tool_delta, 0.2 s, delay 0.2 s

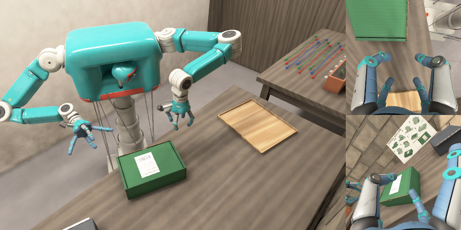R -339 728 636, 68 13 -73, -10 99 9, 39, tips 0 -26 123, 96 0 108, 0 26 123, -93 0 111. L 19 705 731, -1 100 -1, -93 -1 37, 65, tips 0 39 124, 39 0 123, 0 -40 124, -40 0 123. Base. Camera 1676, -1 67 74, 100 2 0

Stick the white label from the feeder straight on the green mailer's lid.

done
